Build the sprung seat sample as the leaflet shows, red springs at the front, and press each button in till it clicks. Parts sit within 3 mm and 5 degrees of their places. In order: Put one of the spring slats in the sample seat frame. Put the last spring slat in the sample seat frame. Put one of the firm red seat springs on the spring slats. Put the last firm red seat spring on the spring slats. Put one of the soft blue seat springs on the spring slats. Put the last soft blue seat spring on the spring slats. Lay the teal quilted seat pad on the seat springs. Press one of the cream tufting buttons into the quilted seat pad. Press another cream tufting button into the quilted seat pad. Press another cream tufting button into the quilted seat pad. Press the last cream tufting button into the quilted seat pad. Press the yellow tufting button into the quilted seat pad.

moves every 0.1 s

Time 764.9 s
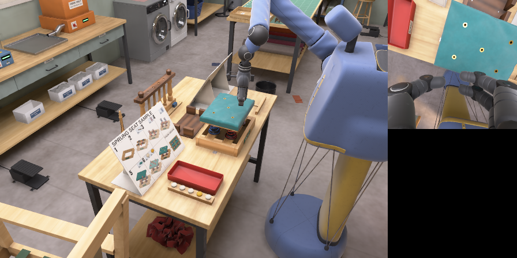C537 R560708597500600500519500598026t500475659i515523660m485524660e595595697

B474533576
B473532576
B474531573
B476530569
B478527563
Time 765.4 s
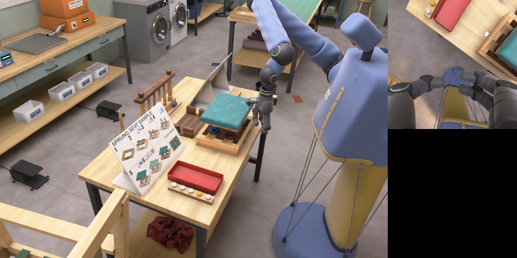C537 R577708533500600500488499599026t500475659i515523660m485524660e580595644

B481524555
B485520545
B489515534
B492510522
B496505510
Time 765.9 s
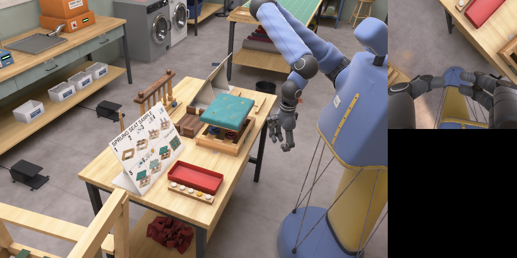C537 R590708507500600501475499597026t500475659i515523660m485524660e578595613

R501499502
hold
hold
hold
hold
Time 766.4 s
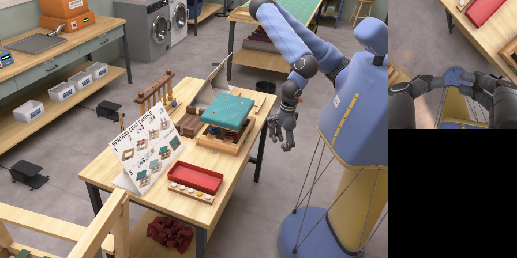C537 R590708508500600500475500597026t500475659i515523660m485524660e578595613

hold
hold
hold
R492506498500497500500
R481513496500493500500
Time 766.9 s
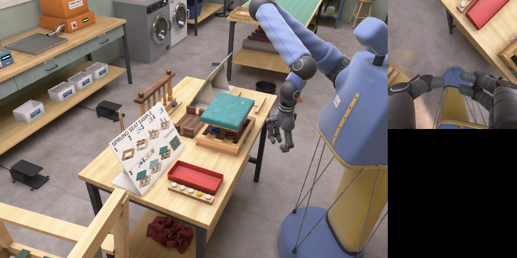C537 R588710507500600500472500596026t500475659i515523660m485524660e578596613

R468523494500489500500
R458530492500486500500
R451536491500484500500
R448538491500483501500e489521486
R447539491499482501500e490520484
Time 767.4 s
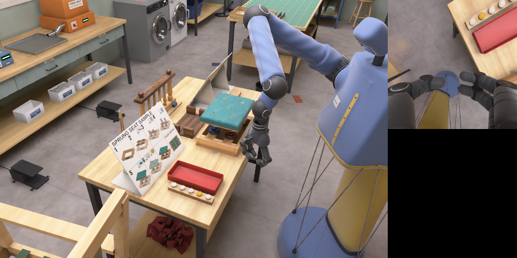C537 R562729503501600501445500584026t500475659i515523660m485524660e572606607

R447539491499482501500
R446539491499482502500
R446539491499482502500
R446539491499482502500
R446539491500482502500
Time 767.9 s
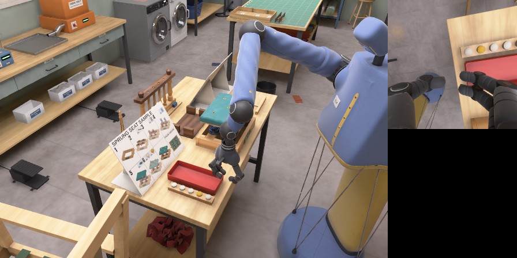C537 R531751499501600500420501560026t500475659i515523660m485524660e567619596

R451536491500483502500
R458531492499486502500
R472525496499491502500
R487519498499495501500
R496509499
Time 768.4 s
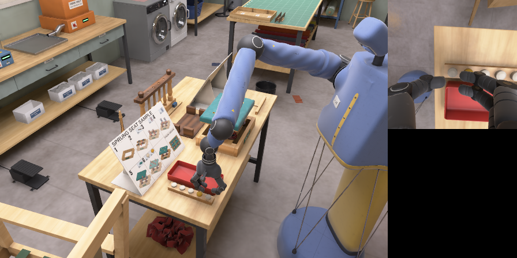C537 R515766497501600500410501544026t500475659i515523660m485524660e565631585

hold
hold
R502499499500500501500
hold
R501504499
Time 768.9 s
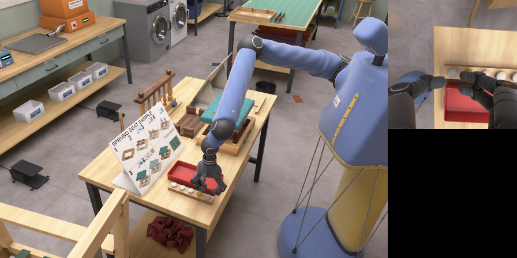C537 R515766497500600500410500544026t500475659i515523660m485524660e564631585

R502513499
R503519499
R502519499
R501515500
R502511500
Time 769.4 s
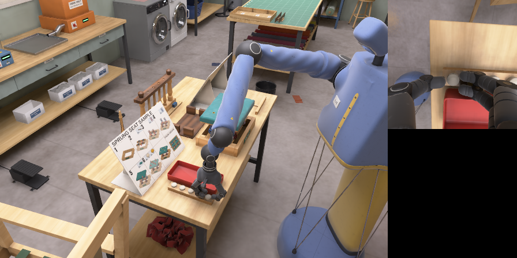C537 R515776496500600500410500544026t500475659i515523660m485524660e563637583

R501506500
hold
Rt500504500i500495500m500495500
hold
Rt500504500
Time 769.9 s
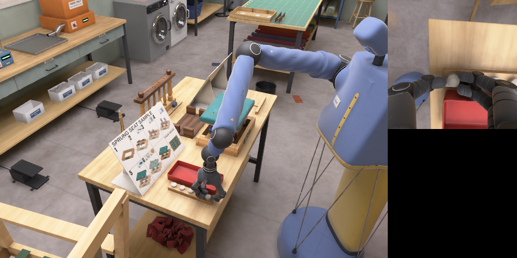C537 R515776496499600500410499544019t500478659i515520660m485520660e563638583

Rt500504499i500496500m500495500
Rt500498499i500496500m500495500
Ri500501500m500499500
Rt500502499i500499499m500499499
Rt500506497i500498498m500498498
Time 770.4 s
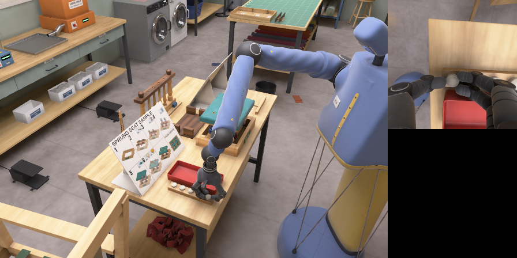C537 R515777496499600500410499544018t500478658i515518659m485518660e563638583

Rt500509497i500495498m500495498
Rt500507497i500494498
Rm500494498
hold
Rm500494497
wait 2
R501493500
R501484500
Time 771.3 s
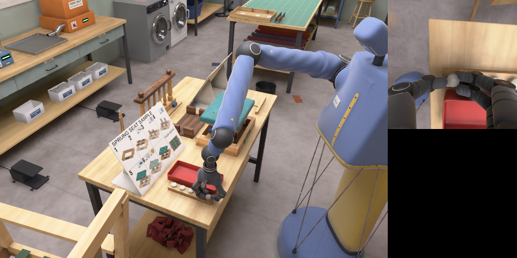C537 R515776497500600500410500544017t500479658i515519660m485518660e563638583

R502478501500501500500
R503477504
R504476511500501499500
R504475520500502499500
R507475535500504500500
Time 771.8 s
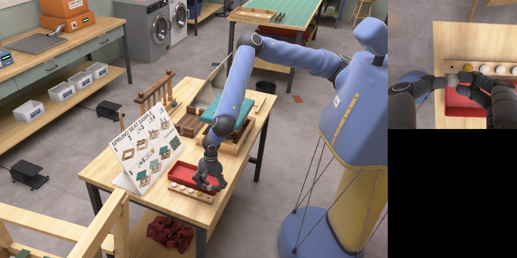C537 R516764502500600500411500546017t500479658i515519660m485518660e564628590

R509472546500505500500
R511469553500505499500
R511467556500506499500
R511467557501506499500
R512468557501506499500
